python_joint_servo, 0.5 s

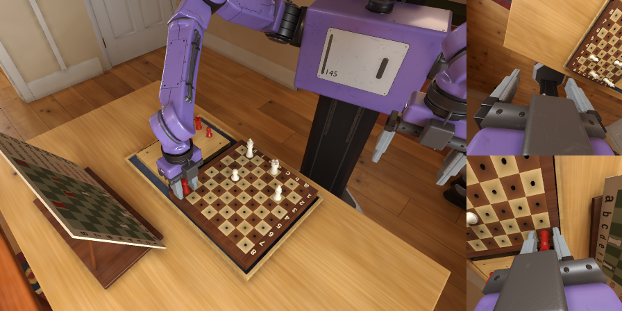R joints 124 27 30 80 -28 -70 -32, 587 -264 56, 0 0 -100, 97 -26 0, 35. L joints 165 11 22 100 8 -84 49, 469 161 270, 0 0 -100, 0 -100 0, 94. Torso joints 676. Camera 911 60 640, -60 -34 -72, -50 87 0
right.servo_j([2.156, 0.475, 0.516, 1.393, -0.485, -1.224, -0.550])
right.gripper.move(0.035)
left.servo_j([2.884, 0.190, 0.385, 1.740, 0.140, -1.470, 0.855])
left.gripper.move(0.094)
torso.move(0.676)

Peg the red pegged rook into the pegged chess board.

right.servo_j([2.245, 0.494, 0.542, 1.399, -0.430, -1.347, -0.513])
left.servo_j([2.885, 0.191, 0.384, 1.744, 0.138, -1.466, 0.854])
